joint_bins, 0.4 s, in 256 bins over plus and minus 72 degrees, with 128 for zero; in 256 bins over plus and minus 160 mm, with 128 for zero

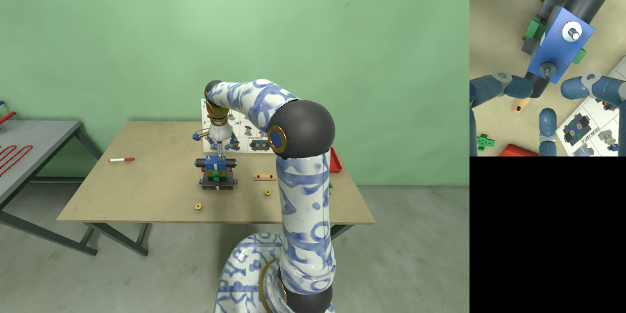R joints -15 24 14 87 -6 69 30, 499 206 232, 1 0 -100, 100 -1 1, 30, tips 0 -24 133, 19 11 133, -19 11 133. Torso joints 570. Base. Head 0 48. Camera 19 151 732, 67 0 -74, 0 -100 0

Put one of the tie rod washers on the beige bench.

128 130 128 133 128 121 128 50 128 131 127 128 128 128 128 128 128 128 128 128 128 128 128
